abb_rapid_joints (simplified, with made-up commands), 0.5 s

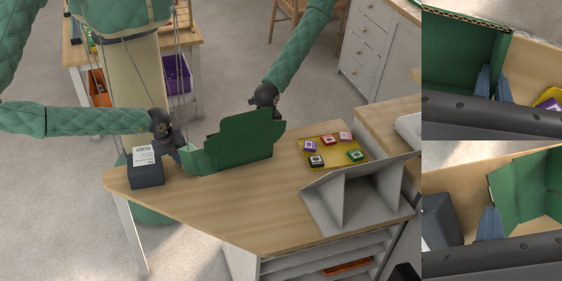R joints 63 36 -109 114 52 -56 97, 529 -29 42, 3 23 -97, 13 96 23, 0. L joints 67 56 -111 111 59 -59 60, 574 307 32, 1 1 -100, 12 99 1, 9. Torso joints 818. Camera 1492 -291 1068, -67 28 -69, 42 91 -5
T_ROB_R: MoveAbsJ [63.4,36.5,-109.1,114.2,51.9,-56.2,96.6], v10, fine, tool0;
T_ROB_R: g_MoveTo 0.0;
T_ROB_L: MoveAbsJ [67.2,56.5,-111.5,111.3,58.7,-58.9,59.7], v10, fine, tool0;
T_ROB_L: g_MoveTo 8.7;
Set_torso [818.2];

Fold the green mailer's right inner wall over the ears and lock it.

T_ROB_R: MoveAbsJ [62.4,36.6,-105.1,116.2,51.3,-49.9,96.9], v150, fine, tool0;
T_ROB_R: g_MoveTo 70.1;
T_ROB_L: MoveAbsJ [66.9,56.2,-111.5,111.1,59.0,-58.5,59.5], v10, fine, tool0;
T_ROB_L: g_MoveTo 0.0;
